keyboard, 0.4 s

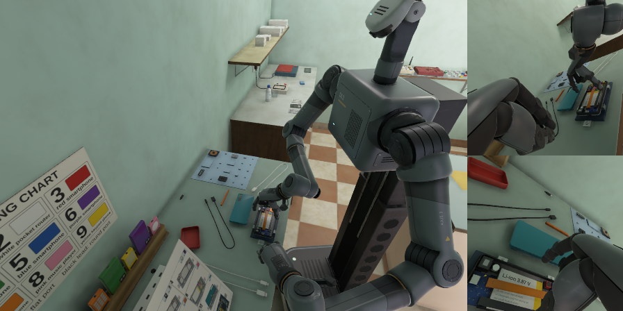R 114 812 684, 1 100 0, -83 1 56, 58, tips 17 -4 124, 28 95 126, 6 44 75, -13 40 67. L 99 706 409, -10 90 43, 39 43 -82, 0, tips 16 -41 123, 24 -52 125, 6 -51 124, -13 -52 121. Base. Camera 1687, -2 60 80, 100 3 0

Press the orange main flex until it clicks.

R> d7 f3 w11 q4 l1 x27 thumb 0 17 -15 index -1 -15 -16
